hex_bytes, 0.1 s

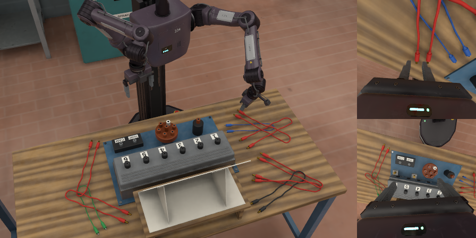R -163 1216 1222, 0 100 0, 82 0 57, 110. L 370 1537 1414, -18 97 18, -69 1 -73, 30. Base. Camera 1590, 1 76 65, 100 -1 0

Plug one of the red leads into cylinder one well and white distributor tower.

800800800800800800000820800880800800800BC6800800800
